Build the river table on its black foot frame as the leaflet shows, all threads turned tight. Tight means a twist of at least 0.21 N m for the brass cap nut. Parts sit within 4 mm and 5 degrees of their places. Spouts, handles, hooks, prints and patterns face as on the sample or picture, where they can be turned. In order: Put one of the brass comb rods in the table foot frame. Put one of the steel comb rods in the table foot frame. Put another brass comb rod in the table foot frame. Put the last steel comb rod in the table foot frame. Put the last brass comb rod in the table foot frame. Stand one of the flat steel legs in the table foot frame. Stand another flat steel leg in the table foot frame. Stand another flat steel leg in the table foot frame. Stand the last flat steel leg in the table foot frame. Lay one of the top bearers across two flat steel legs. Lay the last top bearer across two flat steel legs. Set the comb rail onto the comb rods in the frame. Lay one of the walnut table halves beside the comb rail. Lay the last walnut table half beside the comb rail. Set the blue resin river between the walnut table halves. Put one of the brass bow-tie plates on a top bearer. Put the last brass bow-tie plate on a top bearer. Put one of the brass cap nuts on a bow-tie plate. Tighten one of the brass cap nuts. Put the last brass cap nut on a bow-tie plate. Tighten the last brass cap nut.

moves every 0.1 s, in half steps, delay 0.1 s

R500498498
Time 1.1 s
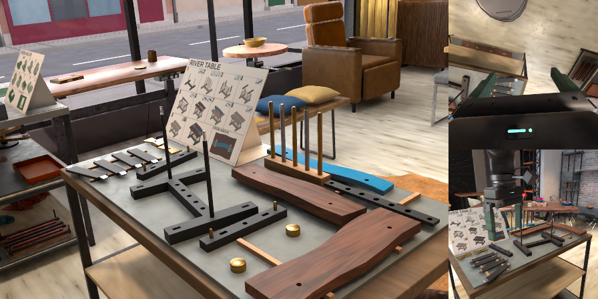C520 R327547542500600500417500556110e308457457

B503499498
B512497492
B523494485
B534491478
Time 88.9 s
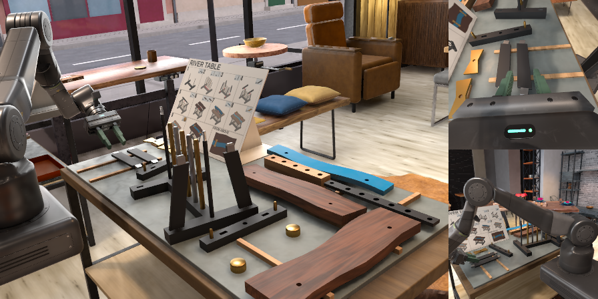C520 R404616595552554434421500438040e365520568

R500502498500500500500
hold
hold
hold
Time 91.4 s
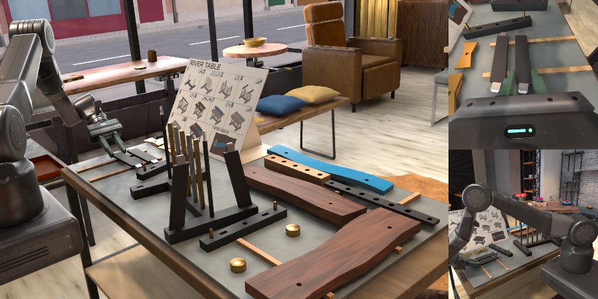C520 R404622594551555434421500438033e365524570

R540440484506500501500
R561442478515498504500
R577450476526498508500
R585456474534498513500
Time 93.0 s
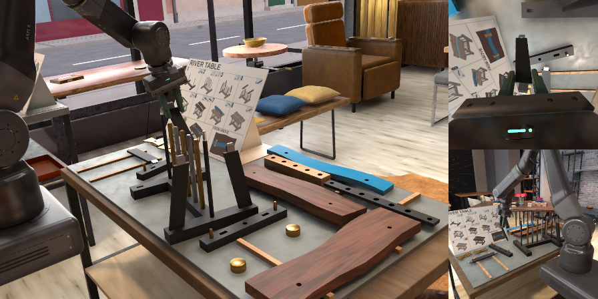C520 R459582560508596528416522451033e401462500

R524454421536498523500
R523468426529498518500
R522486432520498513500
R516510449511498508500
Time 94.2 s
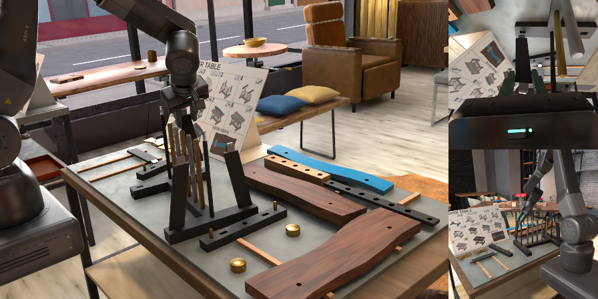C520 R467583537490583555413519455033e413464489

hold
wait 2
R496498501
hold
R496496501
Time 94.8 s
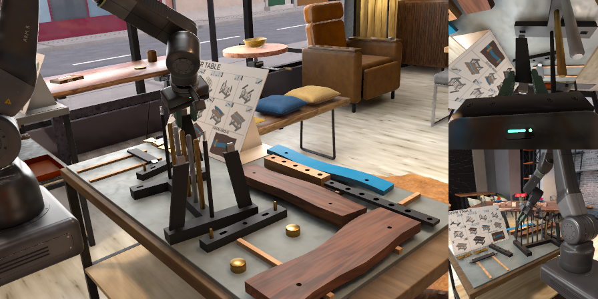C520 R467583537490583556412519456033e413464489

hold
hold
hold
R498498500498500498500
R498498500491502495500
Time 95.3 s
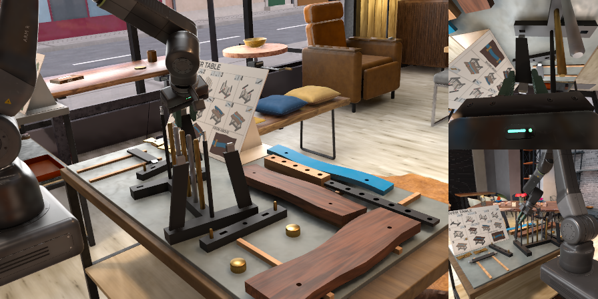C520 R467583537490583555412519456033e413463489

R498500500491502495500
R498504500
R500508500
R500508498
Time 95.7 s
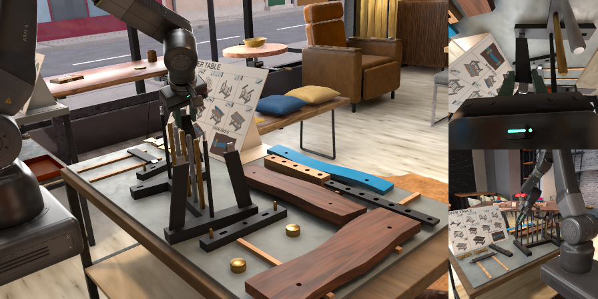C520 R467584538492586551413519455033e412463490

R498508498
R498508498
R498508500
R498508498
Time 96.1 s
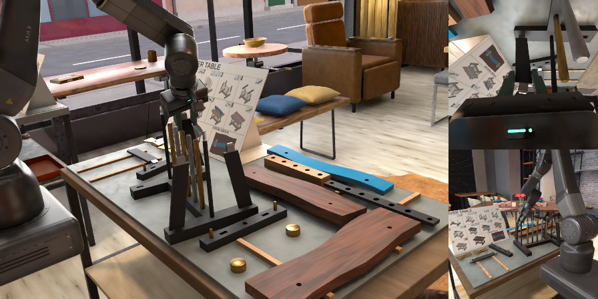C520 R467587538492585551413519455033e414464491

R498508498
R498506498
R498506498
hold
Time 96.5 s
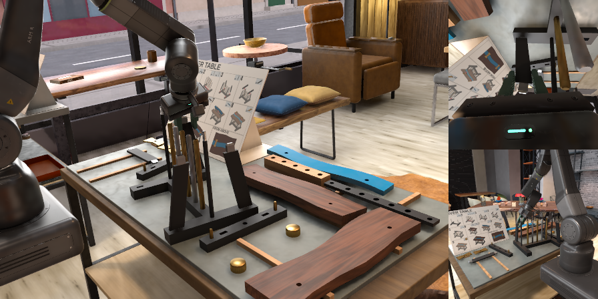C520 R467589538492585551412519455033e415465492

hold
R498498500500500500510
hold
hold
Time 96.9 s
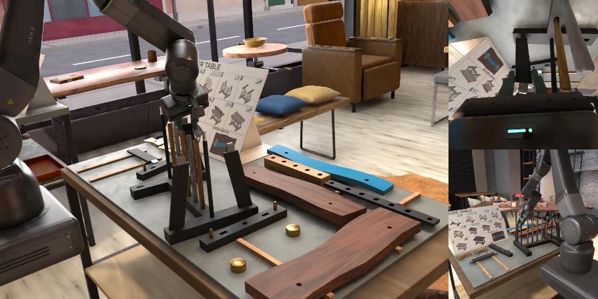C520 R467590538492586551412519455033e416465492

hold
hold
hold
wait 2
R498486490
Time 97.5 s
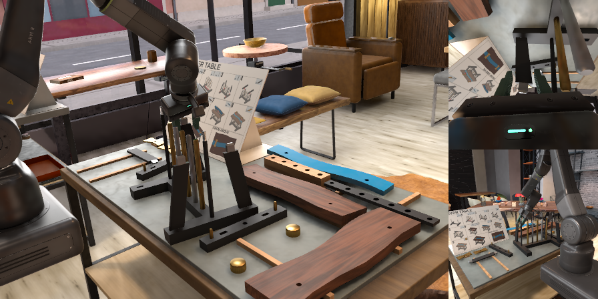C520 R467589538492585551413519455043e416465492

R501470482
R502452475
R502440473
R501442480
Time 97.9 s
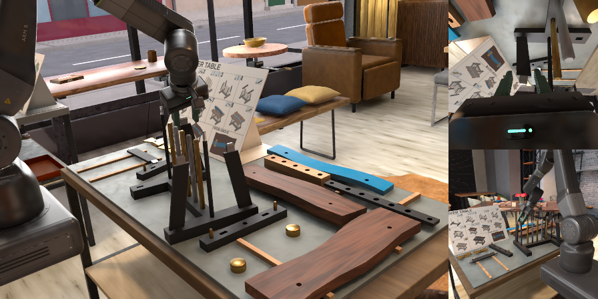C520 R468580533492585551412519455043e410462487

R499454492
R498474500
hold
hold
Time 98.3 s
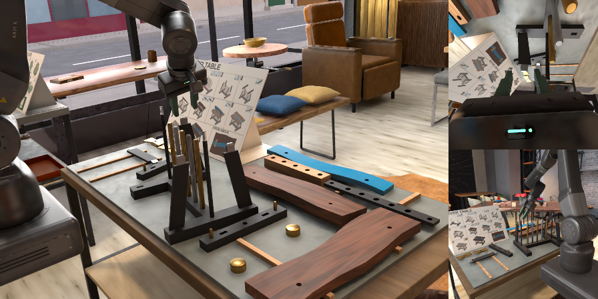C520 R468574532492585551413519455043e405460484

hold
hold
B500499500
B500492500
B499478500
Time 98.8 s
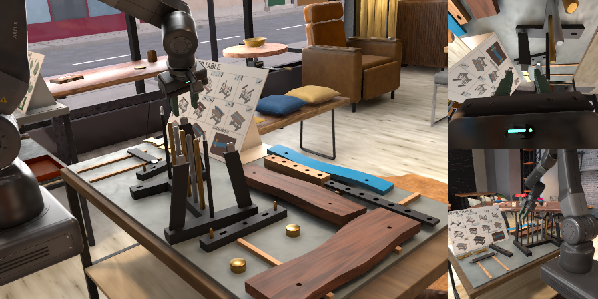C520 R468574532492586551413519455043e406460484

B499462501
B499451501
B499446501
B498446501
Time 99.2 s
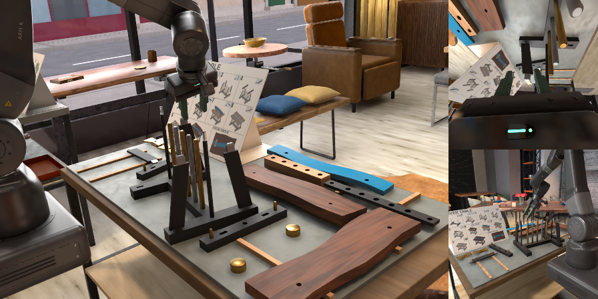C520 R478574518492585551413519455043e418460468

B498450501
B499460501
B500473500
B500489500
